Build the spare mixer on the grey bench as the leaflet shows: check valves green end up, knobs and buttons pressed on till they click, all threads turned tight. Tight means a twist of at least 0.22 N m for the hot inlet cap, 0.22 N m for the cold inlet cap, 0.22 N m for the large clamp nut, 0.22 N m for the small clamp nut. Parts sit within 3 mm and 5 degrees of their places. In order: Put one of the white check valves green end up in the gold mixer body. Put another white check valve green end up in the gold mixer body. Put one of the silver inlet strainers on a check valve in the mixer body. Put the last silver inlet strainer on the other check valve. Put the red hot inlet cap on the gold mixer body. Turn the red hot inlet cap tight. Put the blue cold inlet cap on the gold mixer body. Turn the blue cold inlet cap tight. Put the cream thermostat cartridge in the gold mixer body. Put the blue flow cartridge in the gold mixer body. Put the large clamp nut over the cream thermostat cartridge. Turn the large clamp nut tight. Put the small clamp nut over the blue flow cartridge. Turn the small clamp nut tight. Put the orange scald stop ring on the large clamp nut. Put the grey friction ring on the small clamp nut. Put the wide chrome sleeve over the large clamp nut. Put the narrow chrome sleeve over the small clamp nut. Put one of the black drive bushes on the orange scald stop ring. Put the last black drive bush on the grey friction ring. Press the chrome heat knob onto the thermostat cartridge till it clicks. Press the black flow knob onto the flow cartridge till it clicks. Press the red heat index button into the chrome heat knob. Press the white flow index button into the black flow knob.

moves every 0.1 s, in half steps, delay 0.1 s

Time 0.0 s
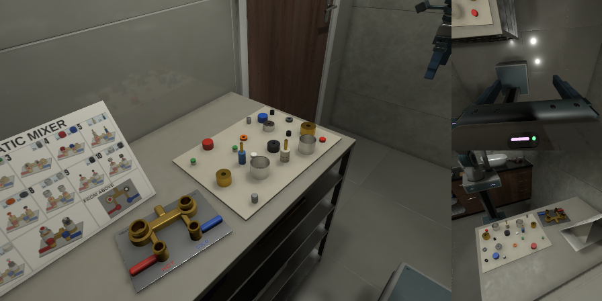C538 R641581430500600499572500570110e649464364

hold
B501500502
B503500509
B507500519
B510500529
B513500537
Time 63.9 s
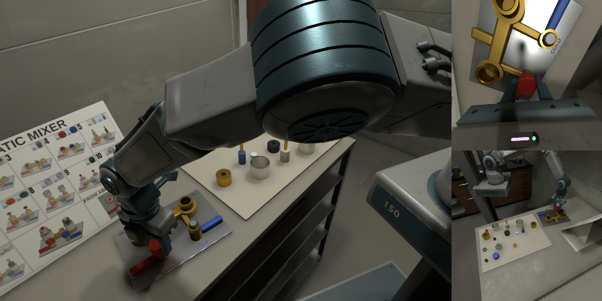C538 R451629334500600500584500446038e515518301

R501502497499596498500
R501502497499578498500
R501502497499560498500
R501502497499544498500
R501502497498524501500
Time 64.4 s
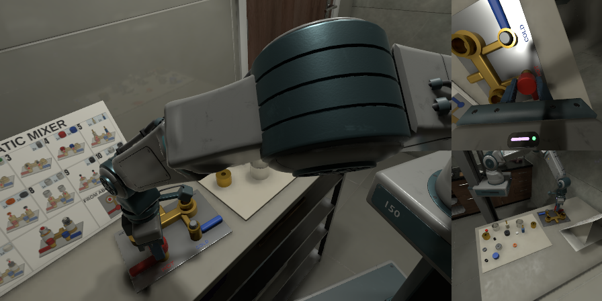C538 R451629334500600501527501404038e515523295

hold
hold
R501502497499492498514
R501502497499478498500
R501502497500444500500
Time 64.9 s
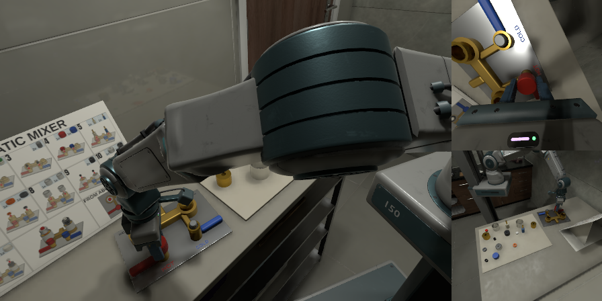C538 R451630333500600500523500403052e515523295

R503500501500410500500e500484518
R501498502500394500500
R500500500500392500500
R500500500500392500500
R500498500500392500500
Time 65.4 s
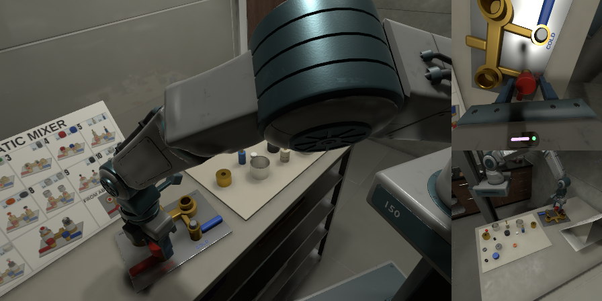C538 R451630333500600500587500451052e515519300

R500498500501392502500
R500500500501392502500
R501500502500390500500
R500500500500392500500
R500498500500392500500
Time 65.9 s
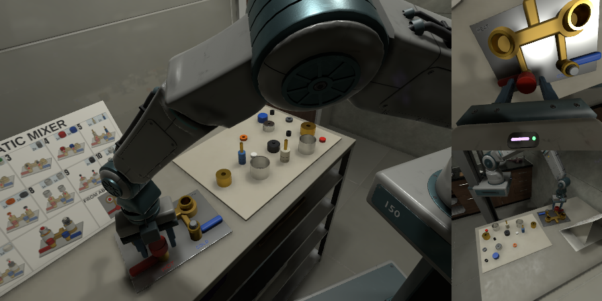C538 R451630333500600500589500546052e515514309

R500500500502392499500e501490526
R498498501503392501500
R500500500501392502500
R501500502500392500500
R501500502500392500500
